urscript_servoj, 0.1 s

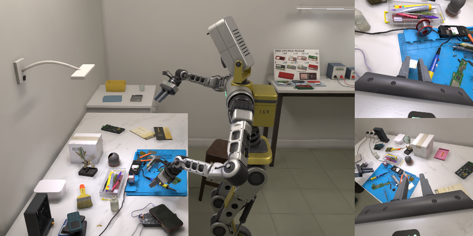R joints 29 64 -19 118 -99 57 -8, 491 -230 297, 61 55 -57, 67 -74 0, 30. L joints 7 62 -39 116 21 -39 -138, 442 264 55, 68 -20 -71, -28 -96 0, 21. Torso joints 433. Base. Camera 188 1609 991, 9 -91 -40, -99 -10 0
servoj([0.5109, 1.1123, -0.3287, 2.0529, -1.7231, 0.9895, -0.1316]) # right
rq_move(185) # right
servoj([0.1172, 1.0781, -0.6874, 2.0166, 0.3728, -0.6860, -2.4109]) # left
rq_move(207) # left
set_torso([0.433])
set_base([0.000, 0.000, 0.0000])

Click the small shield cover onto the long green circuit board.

servoj([0.5099, 1.1125, -0.3286, 2.0531, -1.7232, 0.9886, -0.1318]) # right
servoj([0.0559, 0.9533, -0.6200, 2.0738, 0.2101, -0.8784, -2.2905]) # left
rq_move(214) # left
set_base([0.000, 0.000, 0.0003])
